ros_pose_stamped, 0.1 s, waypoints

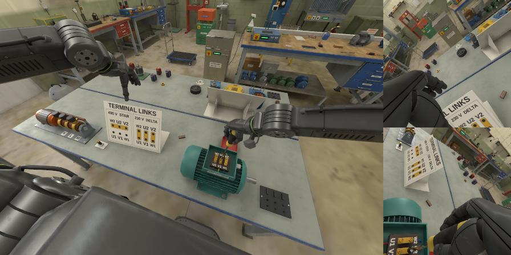R 444 -24 394, -2 -1 -100, 61 79 -2, 22, tips 12 21 104, 18 52 105, 3 59 104, -10 51 101, -23 53 91. L 442 370 528, 0 0 -100, -98 -21 0, 81, tips 13 10 103, 18 -89 104, 3 -90 105, -11 -90 102, -24 -88 86. Base. Camera 125 26 802, 61 21 -77, 33 -94 0
right_pose: {position: {x: 0.4435, y: -0.0245, z: 0.3944}, orientation: {x: -0.324, y: -0.946, z: 0.010, w: 0.007}}
right_gripper: {position: 0.0217}
right_thumb: {thumb_x: 0.0121, thumb_y: 0.0215, thumb_z: 0.1043}
right_index: {index_x: 0.0176, index_y: 0.0525, index_z: 0.1048}
right_middle: {middle_x: 0.0033, middle_y: 0.0591, middle_z: 0.1043}
right_ring: {ring_x: -0.0102, ring_y: 0.0506, ring_z: 0.1013}
right_little: {little_x: -0.0232, little_y: 0.0531, little_z: 0.0914}
left_pose: {position: {x: 0.4424, y: 0.3695, z: 0.5281}, orientation: {x: 0.778, y: -0.629, z: 0.000, w: 0.000}}
left_gripper: {position: 0.0806}
left_thumb: {thumb_x: 0.0126, thumb_y: 0.0104, thumb_z: 0.1033}
left_index: {index_x: 0.0177, index_y: -0.0890, index_z: 0.1043}
left_middle: {middle_x: 0.0034, middle_y: -0.0895, middle_z: 0.1053}
left_ring: {ring_x: -0.0105, ring_y: -0.0901, ring_z: 0.1021}
left_little: {little_x: -0.0237, little_y: -0.0879, little_z: 0.0857}
base: {forward: 0.0000, left: 0.0000, turn_left: 0.000}

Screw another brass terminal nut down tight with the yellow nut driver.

right_pose: {position: {x: 0.4461, y: -0.0122, z: 0.3941}, orientation: {x: -0.484, y: -0.874, z: 0.029, w: -0.003}}
right_gripper: {position: 0.0063}
right_thumb: {thumb_x: 0.0143, thumb_y: 0.0490, thumb_z: 0.0933}
right_index: {index_x: 0.0171, index_y: 0.0389, index_z: 0.0994}
right_middle: {middle_x: 0.0042, middle_y: 0.0490, middle_z: 0.1012}
right_ring: {ring_x: -0.0096, ring_y: 0.0471, ring_z: 0.1006}
right_little: {little_x: -0.0233, little_y: 0.0525, little_z: 0.0914}
left_pose: {position: {x: 0.4424, y: 0.3704, z: 0.5281}, orientation: {x: 0.776, y: -0.630, z: -0.001, w: 0.003}}
base: {forward: -0.0007, left: 0.0001, turn_left: 0.000}
